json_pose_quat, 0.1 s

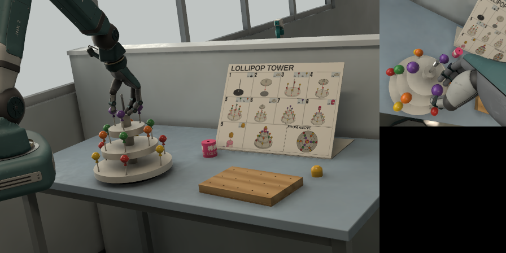R 410 328 225, -37 8 -92, 91 23 -35, 34, tips 15 22 124, 21 71 125, 4 71 125. Base. Camera 30 -1349 598, 32 91 -26, 92 -36 -13
{"arm": {"position": [0.410, 0.328, 0.225], "rotation": [0.174, -0.613, -0.766, 0.087], "gripper": 0.034, "thumb": [0.015, 0.022, 0.124], "index": [0.021, 0.071, 0.125], "middle": [0.004, 0.071, 0.125]}, "base": [0.000, 0.000, 0.000]}

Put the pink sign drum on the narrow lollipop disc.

{"arm": {"position": [0.417, 0.329, 0.244], "rotation": [0.171, -0.611, -0.768, 0.081], "thumb": [0.015, 0.023, 0.124], "middle": [0.004, 0.072, 0.125]}}
